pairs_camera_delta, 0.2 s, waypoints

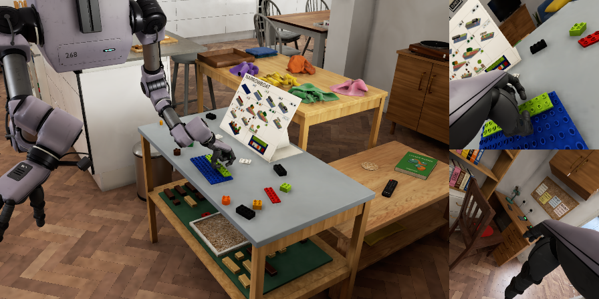R -414 163 823, -22 94 26, -40 16 -90, 96, tips 15 -12 123, 26 105 124, 5 106 125, -16 106 122, -40 102 103. L -9 72 1688, -1 89 46, -82 25 -51, 12, tips 15 -27 109, 22 -64 110, 5 -44 74, -11 -41 66, -27 -38 59. Base. Camera 869, 1 -89 -46

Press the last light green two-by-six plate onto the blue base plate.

R: thumb thumb_x=+0 thumb_y=+0 thumb_z=+0 index index_x=+0 index_y=+0 index_z=+0 ring ring_x=+0 ring_y=+0 ring_z=+0 | L: position x=+0 y=+3 z=+1 grip=-9 thumb thumb_x=+0 thumb_y=-7 thumb_z=+0 index index_x=-1 index_y=+5 index_z=+0 middle middle_x=+0 middle_y=+0 middle_z=+0 ring ring_x=+0 ring_y=+0 ring_z=-1 little little_x=+0 little_y=+0 little_z=-1 | base forward=+0 left=+0 turn_left=+0.0
